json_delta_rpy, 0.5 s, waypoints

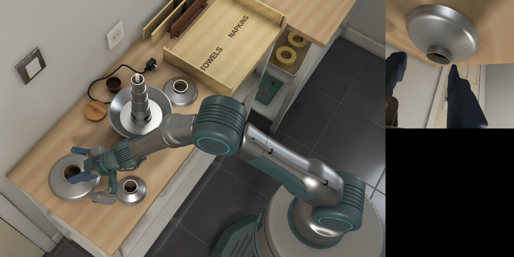R 736 263 66, 60 46 -65, -61 79 0, 82. Base. Camera 242 504 1329, 19 -42 -89, -86 -51 6

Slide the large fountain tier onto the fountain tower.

{"arm": {"position": {"x": 11.7, "y": 7.9, "z": -18.1}, "rotation": {"roll": 0.0, "pitch": -0.1, "yaw": -0.1}}}
